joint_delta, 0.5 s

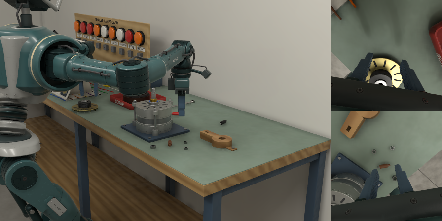R joints 88 79 -81 109 91 -96 -115, 399 -398 982, 1 0 -100, -57 -82 0, 33. L joints 86 67 -94 121 84 -83 -80, 380 271 904, 1 -1 -100, 71 -71 1, 56. Torso joints 382. Base. Camera -467 -1500 1412, 56 77 -29, 81 -59 0

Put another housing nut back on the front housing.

R405515458464444627691500 B500500500
